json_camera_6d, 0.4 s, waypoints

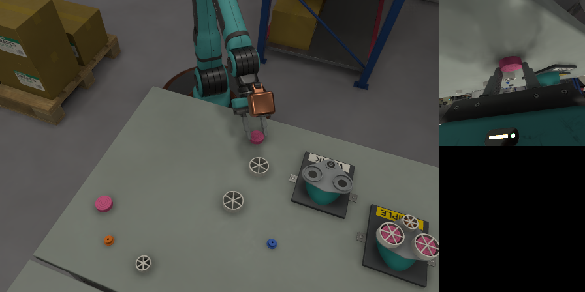R 117 -37 1099, 20 97 17, 96 -23 17, 42. Camera 884, 0 -59 -80
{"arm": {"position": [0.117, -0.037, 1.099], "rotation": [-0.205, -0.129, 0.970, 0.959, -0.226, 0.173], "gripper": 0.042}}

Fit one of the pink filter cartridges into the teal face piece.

{"arm": {"position": [0.143, -0.042, 1.050], "rotation": [-0.221, -0.127, 0.967, 0.952, -0.243, 0.185], "gripper": 0.033}}
